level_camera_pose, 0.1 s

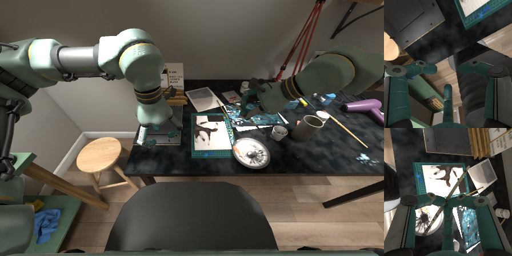R 181 317 372, -48 79 38, 56 -6 82, 4, tips 0 -13 132, 6 5 132, -6 5 132. L -101 338 273, 0 100 0, 100 0 0, 46, tips 0 31 133, 27 -15 133, -27 -15 132. Base. Head 0 47. Camera 1278, 0 74 68, 100 0 0
R545579343452579538556494582004t500500500i500500500m500500500 L475585318500600500600500500046t500500500i500500500m500500500 B500500500 E500500

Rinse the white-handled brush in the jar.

R545579343452579538556494582000t500503499i496497497m503498497 L474585318500600500600500500046i499500500m501500500 B501495494
